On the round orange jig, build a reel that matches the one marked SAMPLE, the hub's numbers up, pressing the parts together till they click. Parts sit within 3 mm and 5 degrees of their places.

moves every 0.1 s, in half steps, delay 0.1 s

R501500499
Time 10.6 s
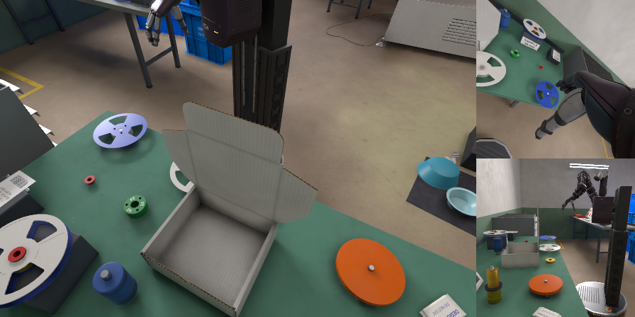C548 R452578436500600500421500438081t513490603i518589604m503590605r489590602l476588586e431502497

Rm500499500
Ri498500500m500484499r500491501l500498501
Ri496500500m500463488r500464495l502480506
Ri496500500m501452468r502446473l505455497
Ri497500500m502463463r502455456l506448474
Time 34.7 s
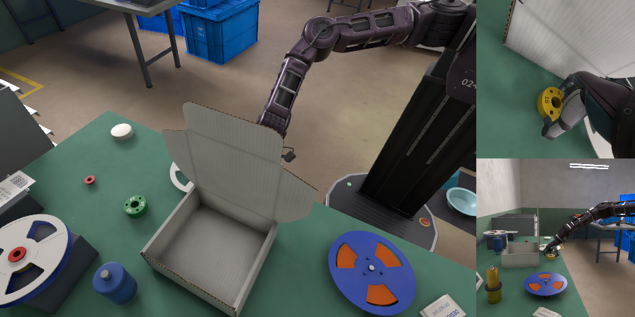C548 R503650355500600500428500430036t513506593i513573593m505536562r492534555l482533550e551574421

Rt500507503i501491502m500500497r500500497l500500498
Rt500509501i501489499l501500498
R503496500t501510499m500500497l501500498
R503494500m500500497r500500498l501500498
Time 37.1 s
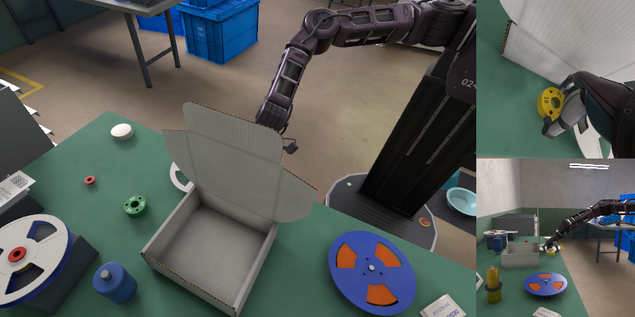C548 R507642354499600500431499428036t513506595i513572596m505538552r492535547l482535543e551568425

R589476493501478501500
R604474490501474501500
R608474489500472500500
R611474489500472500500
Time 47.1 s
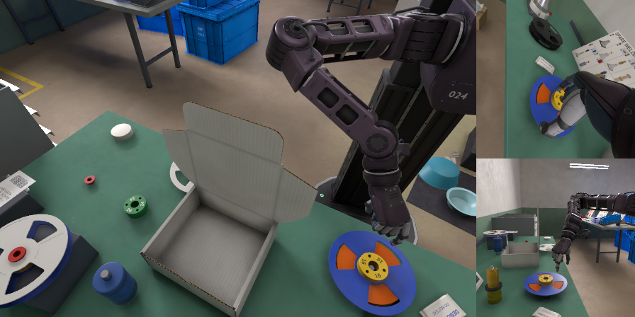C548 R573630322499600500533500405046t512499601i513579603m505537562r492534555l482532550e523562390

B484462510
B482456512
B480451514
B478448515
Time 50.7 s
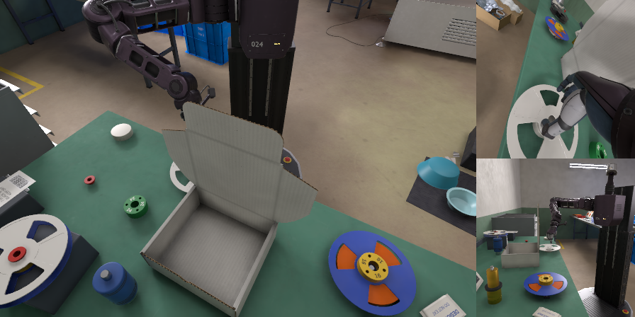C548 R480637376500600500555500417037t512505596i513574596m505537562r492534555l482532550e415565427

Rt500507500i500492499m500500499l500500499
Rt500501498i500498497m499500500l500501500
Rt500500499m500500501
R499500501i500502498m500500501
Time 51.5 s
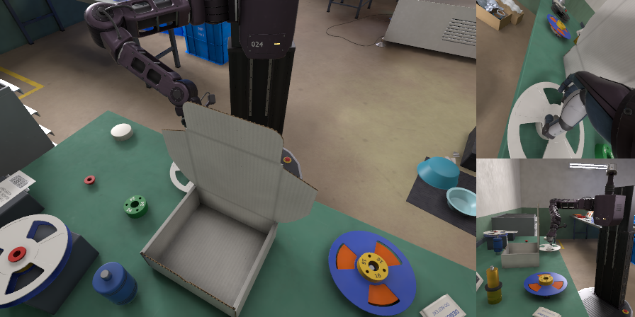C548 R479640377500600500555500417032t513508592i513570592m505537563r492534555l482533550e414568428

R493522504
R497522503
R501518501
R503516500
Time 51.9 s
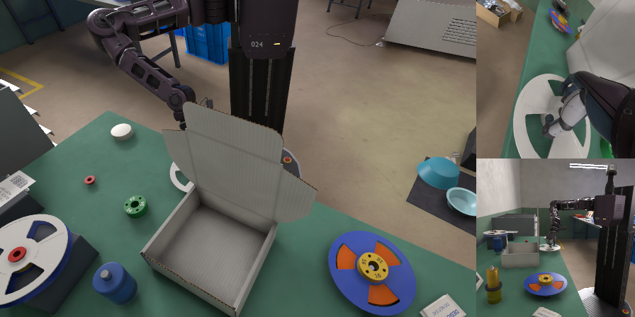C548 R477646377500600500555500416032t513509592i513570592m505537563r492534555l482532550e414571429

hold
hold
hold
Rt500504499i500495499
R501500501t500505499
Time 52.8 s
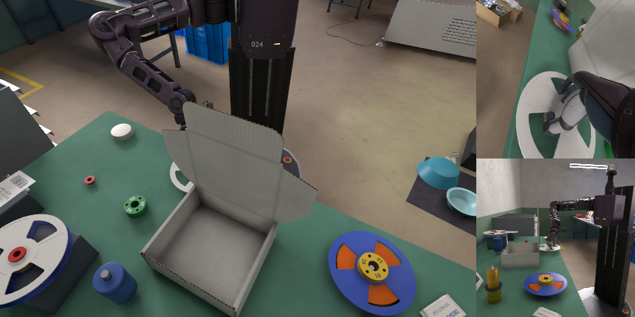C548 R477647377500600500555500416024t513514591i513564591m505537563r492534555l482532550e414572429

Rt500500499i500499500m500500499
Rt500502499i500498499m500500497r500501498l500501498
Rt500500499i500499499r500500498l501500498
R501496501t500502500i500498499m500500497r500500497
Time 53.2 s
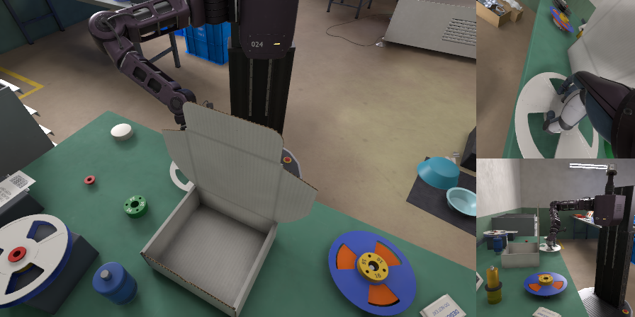C548 R477647377500600500555500416023t513515590i514563591m505537561r492534554l482533549e414572429

R501492501i500497500m500500497r500500498l500500498
R503488500
R503484500r499501499
R501480501t500503499l500501499
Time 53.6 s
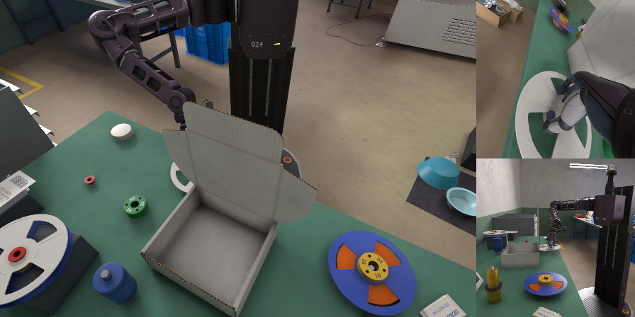C548 R477645377500600500555500416022t513515591i514563592m505537558r492534552l482533547e414571430

R501476501
R501476501i500496499
R501480501t500503500
R503486500
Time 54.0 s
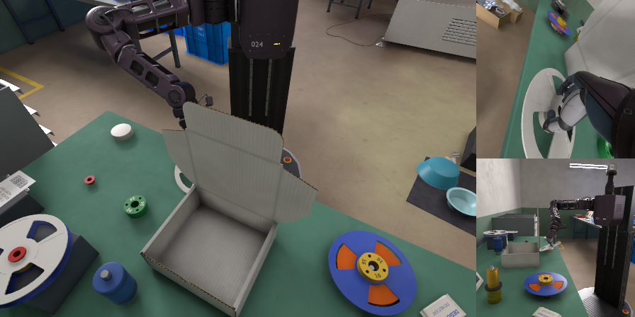C548 R477641377500600500555500416021t513516590i514562592m505537558r491535551l482534546e413569431

hold
hold
hold
hold
R500506500
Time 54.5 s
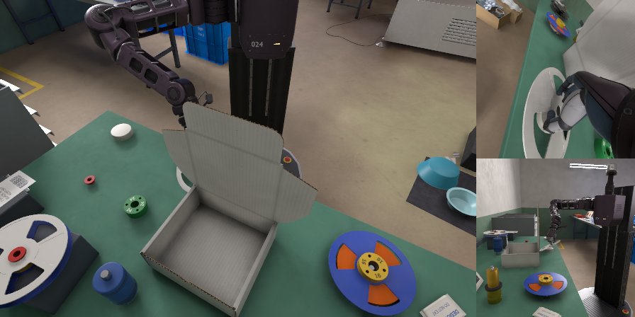C548 R477640377500600500555500416021t513516591i514562592m505537558r491535551l482534546e413569431

R500512500
R501514501
R503516500
R503516500
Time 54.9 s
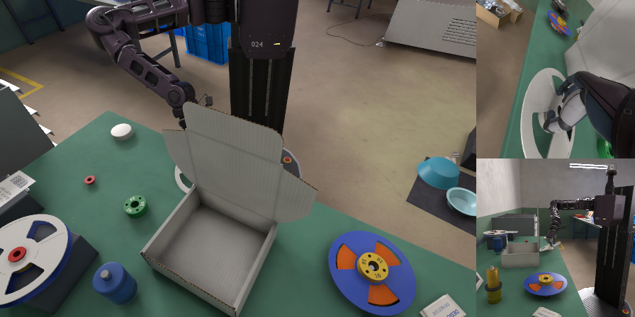C548 R477643377500600500555500416021t513516591i514562592m505537558r491535551l482534546e413570430

R501516501
R501516501
R500514500
Rt501503499i501498499r500500499
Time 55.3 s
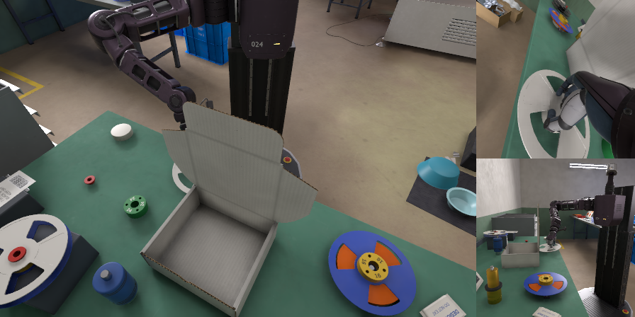C548 R477646377500600500555500416017t513518590i514559591m505537558r491535551l482534546e414572429

Ri500498500
hold
Rt500501500
Rt500501500i500499500
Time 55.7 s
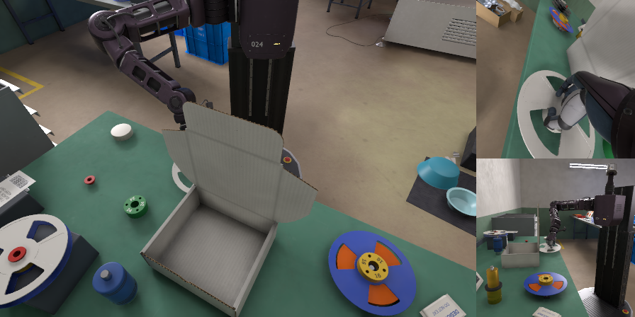C548 R477646377500600500555500416014t514520590i514557591m505537558r491535551l482534546e414572429

Rt500498500i500502500m500500501r500500501l501500501
Rt498494501i499507500m500500503r500499503l500500501
Rt498491501i498511500m500500505r500499504l500500502
Rt498492501r500500504
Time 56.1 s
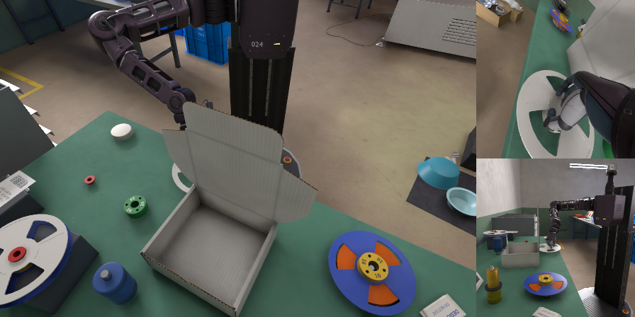C548 R477646377500600500555500416024t512514591i513565591m505537561r491534554l482534548e414572429

Ri499506500r500500502
Rr500500501l500500501
Rt501499500
hold
R501504501
R501506501
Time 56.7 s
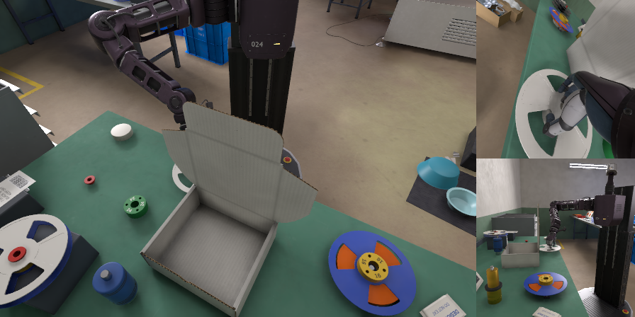C548 R477647377500600500555500416030t513511591i513569591m505537563r491534555l481534549e414572429

R503506500
R503504500
hold
hold
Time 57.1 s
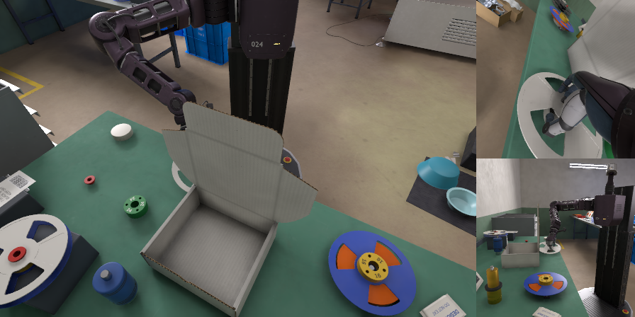C548 R477648377500600500555500416030t513511591i513569591m505537563r491534555l481534549e414573429

R501496501t500497501i500502502
R501492501
R501492501t500498501
R503492500500498500500
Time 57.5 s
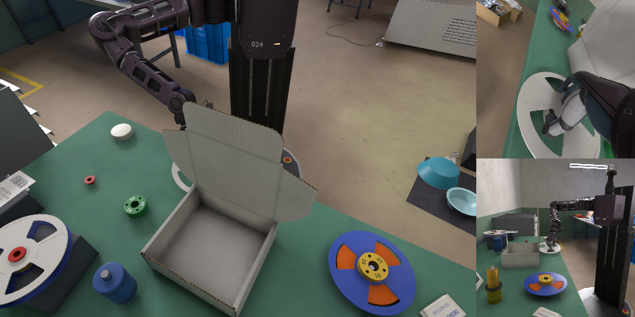C548 R477647377500600500555500416033t513508592i513571593m505537563r491534555l481534549e414572429

R506490500500494500500
R506490500500488500500
R507494502500486500500
R508494500500486500500
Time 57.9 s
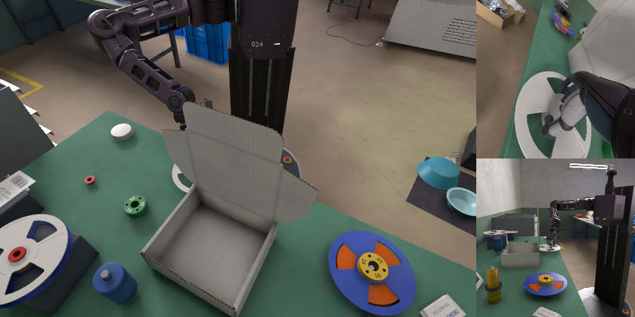C548 R478645377500600500560500420033t513508592i513571593m505537563r491534555l482534549e414570429

hold
R503498500499496501500
hold
R501500501500500500500
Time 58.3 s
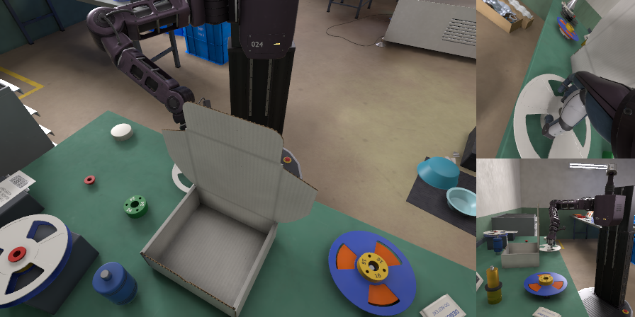C548 R478644377500600500564500423033t513508592i513571593m505537563r491534555l481534549e414569428

hold
R501506501
R501512501
R501514501
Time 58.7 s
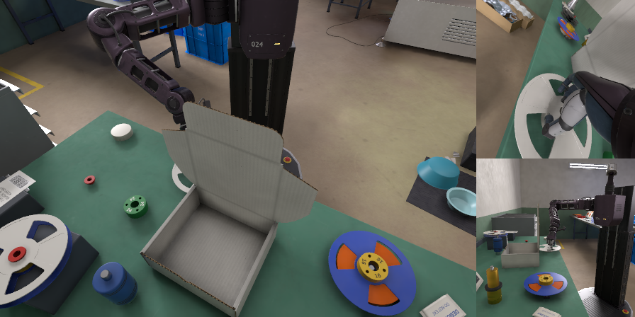C548 R478646377500600500564500423033t513508592i513571593m505537563r491534555l481534549e415570428

R500512500500502500500
R501508499
R503502500
hold
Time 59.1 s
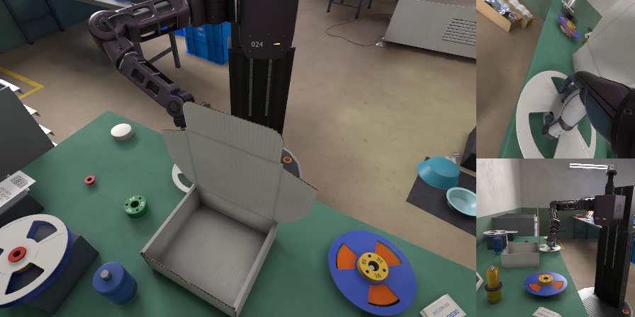C548 R478648377500600500563500423033t513508592i513571593m505537563r491534555l481534549e415571428

hold
Rt500504498i500495498l501499501
R501500501t500505498
hold
Rt501505500i501495500
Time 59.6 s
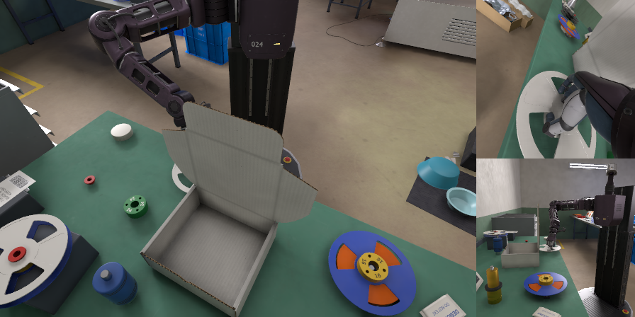C548 R478648377500600500563500423026t513513590i513566591m505537563r491534555l482533550e415571428

Rt501504500i501495500
hold
Rt500500499i500499500
Rt500503499i500497499m500500497r500500498l500500499
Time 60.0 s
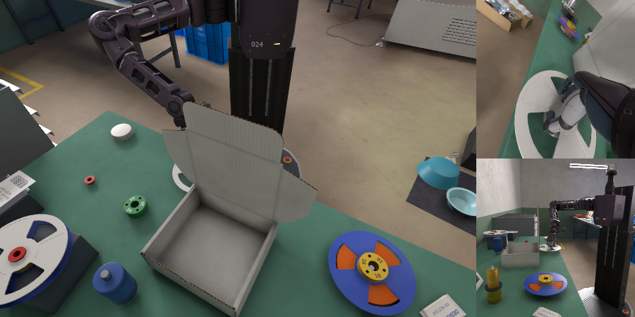C548 R478648377500600500563500423023t513514591i514563591m505537563r491534555l482533550e415571428

Rl500500498
R501498501t500504500i500496499r500500497l501500498
R501494501m500500497l501500498
R501490501r500500498l501500498e500490500
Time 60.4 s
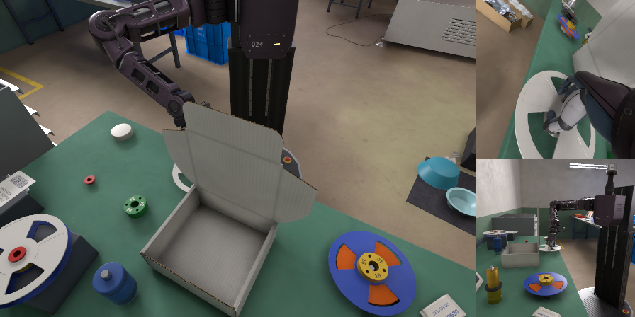C548 R478647377500600500563500423022t513515590i514562591m505537559r492533553l483533547e415571428

R503488500m500500497r500500498e499484499
R503484500m500500498l500501499e500488500
R501482501r500501499l500501499
R501478501
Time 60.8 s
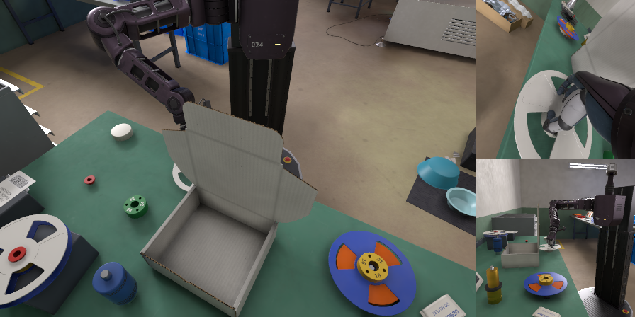C548 R478644377500600500563500423022t513515591i514562591m505537556r492534551l482534546e414569428

R501480501
R503486500
hold
hold
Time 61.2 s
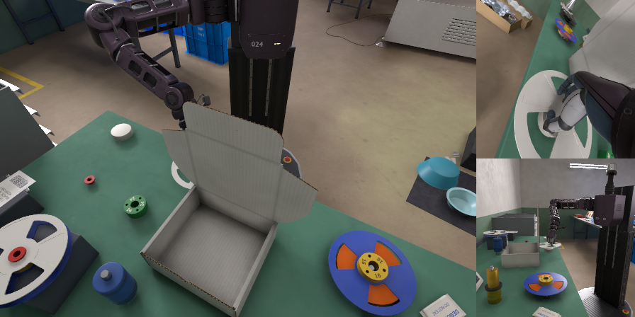C548 R478641377500600500563500423022t513515591i514562591m505537556r492534551l482534545e414567429

hold
hold
R512494510
R525488521
R536484527
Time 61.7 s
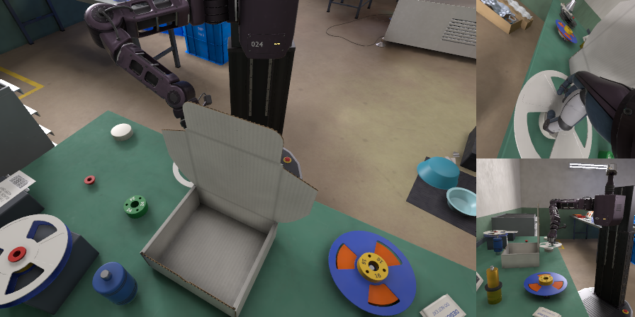C548 R481640380500600500563500422022t513516591i514562591m505537556r492534551l482534545e414567429

R547482527500504500500
R561480509501516501500t500504499i500496500r500501499
R570480486501526501500
R576482472501530501500i501496499m500500499l500500499
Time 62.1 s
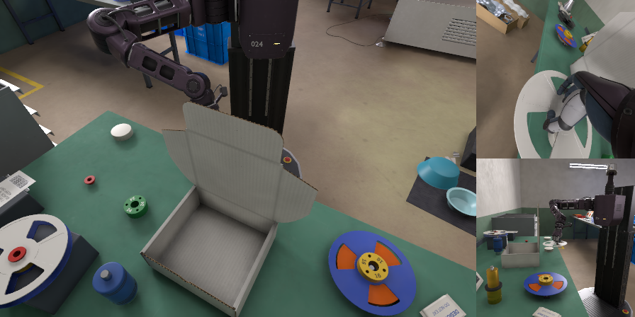C548 R495636380499600501552501415021t513516591i514562592m505537556r492535550l482534545e420569421

R576482467501534501500t501505499i501495499r500501499
R575482465500534503500i501495498e579498426
R575482465499534501500
R573482467499534501500t500505499m500500501l500500501e587494440
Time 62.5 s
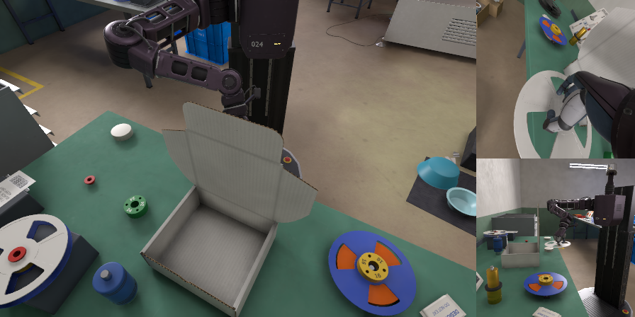C548 R510632372499600502528502404021t514516591i514562592m505537555r492536549l482534545e437570404

R569482468500532503500r500499501e592476446
R553484475500524503500
R536490485499516501500
R517496495500508500500
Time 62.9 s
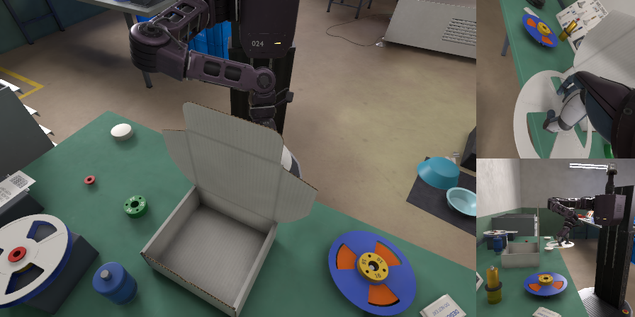C548 R520630367497600502512502401021t514516591i514562591m505537556r492535550l482534546e452567396

Ri500496499r500500499l500500499
Rt500504499
R501498501497500500500
Rl501500500
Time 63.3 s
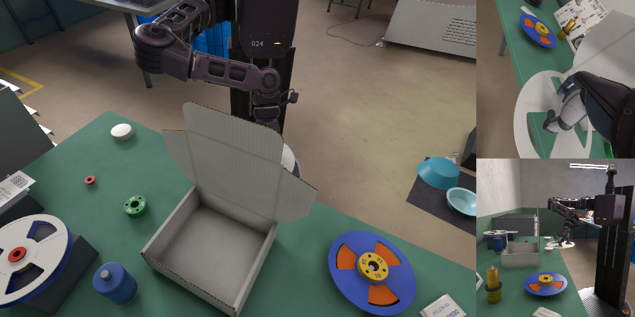C548 R520629367498600501512502401021t514516591i514562592m505537556r492535549l482534545e453567396

hold
B500501500
B503506500
B509515500
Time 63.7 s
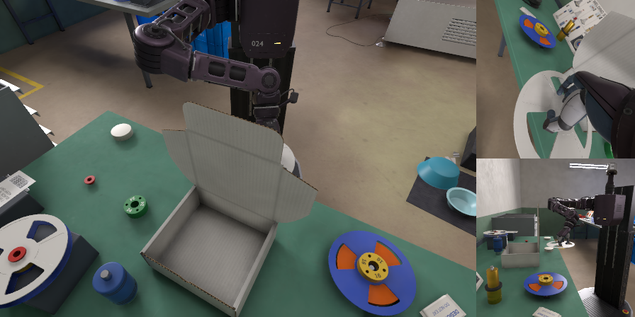C548 R522629366498600501512501401021t514516591i514562592m505537556r492535549l482534545e454567395

R506500500501500501500 B516526501
B522536501
B526543501
B529549501
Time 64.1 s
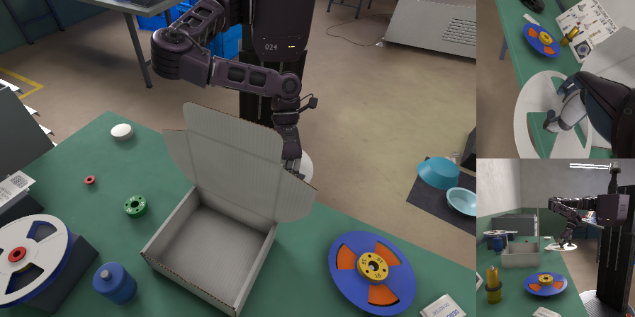C548 R539629356497600502512502401021t514516591i514562592m505537556r492535549l482534545e469567386

B531553501
B532554502
B531552502
B529548501
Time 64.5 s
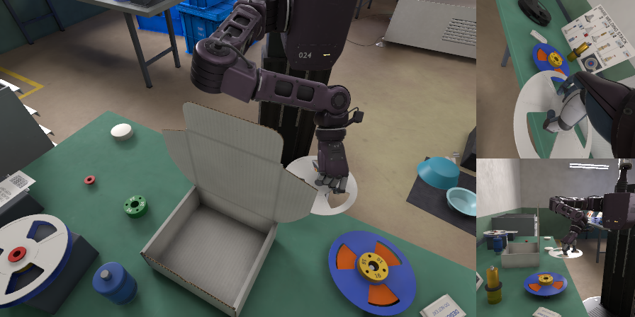C548 R561630344497600502513502401021t514516591i514562592m505537556r492535549l482534545e493567372

B526542501
B521534501
B515525501
B508514500
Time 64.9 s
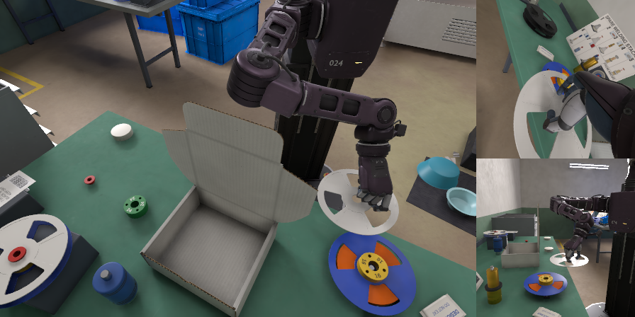C548 R577630334497600502513502401021t514516591i514562592m505537556r492535549l482534545e509567363

hold
hold
hold
hold
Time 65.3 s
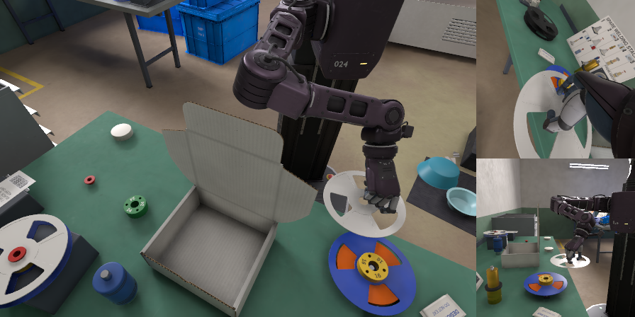C548 R577629334498600502513502401021t514516591i514562592m505537556r492535549l482534545e510567362

hold
hold
hold
R502498490500504500500
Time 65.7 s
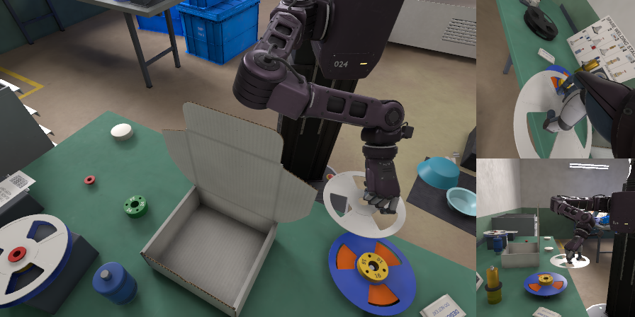C548 R577629334498600502512502401021t514516591i514562592m505537556r492535549l482534545e510567362

R502500476500512500500
R504502455500520503500
R505506438500528503500
R506510431500532503500
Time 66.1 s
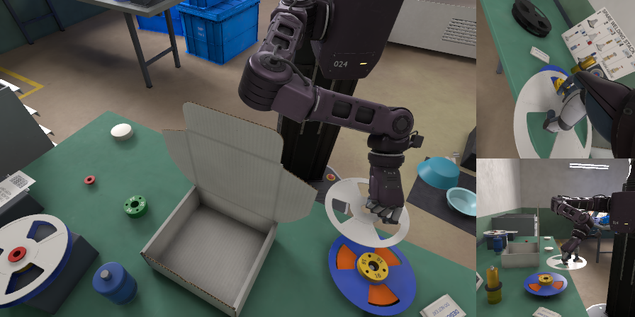C548 R578630325497600503499503400021t514516591i514562592m505537556r492535549l482534545e515568360

R503514428499534501500t500505499i501495499m500500499
R504516425497534503500
R505516424497534503500
R505518427497534503500
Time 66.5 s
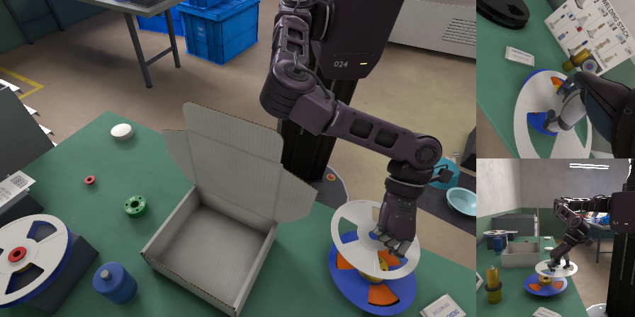C548 R578634306496600504471502404021t513516591i514562592m505537555r492535549l482534545e527571358

R505518435499530501500
R504522455499522501500m500500501e574466496
R502522479499512501500e555460497
R499508490
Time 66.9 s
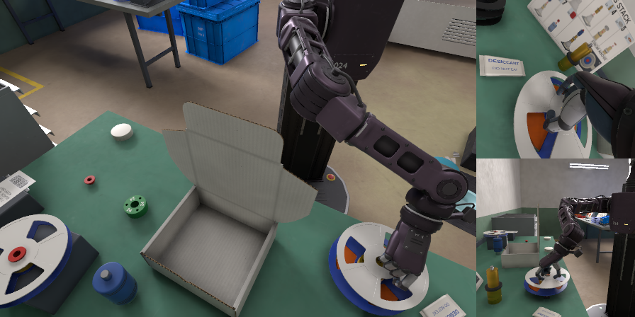C548 R579639298495600504458502409021t513516591i514562592m505537556r492535549l482534545e540569357

hold
hold
Rt500504499i500496499
R500498503
R493498504497502500500
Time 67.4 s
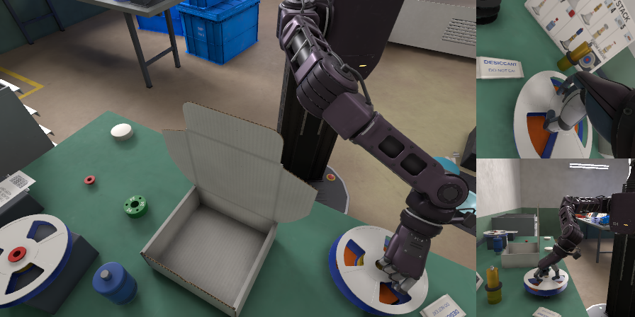C548 R579639298495600504458502409021t513516591i514562592m505537556r492535549l482534545e541569357

R487498504496504498500
R490502504497504500500
R496504504
R500506503
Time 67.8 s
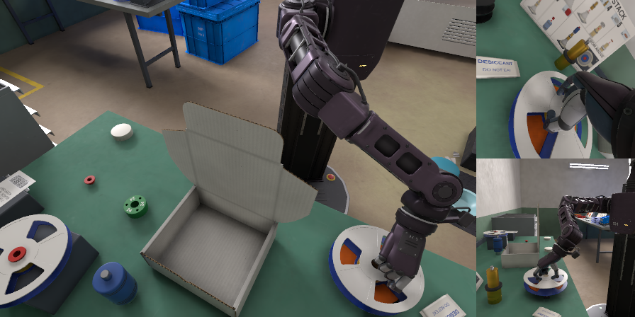C548 R577640298496600502456500410021t513516591i514562592m505537556r492535549l482534545e539569357

R499504501
R500502500
R503500500
R506500503
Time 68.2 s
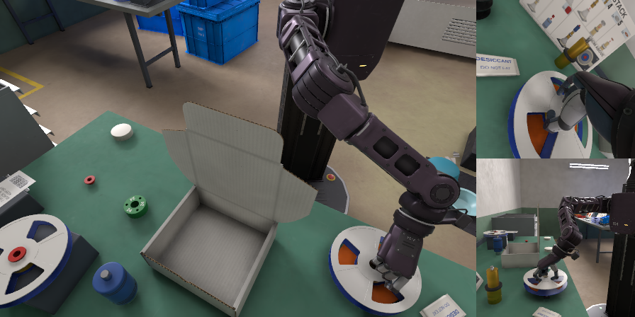C548 R576640298496600502456500410021t513516591i514562592m505537556r492535549l482534545e539569357

R503500506
hold
R499498501
R499500501
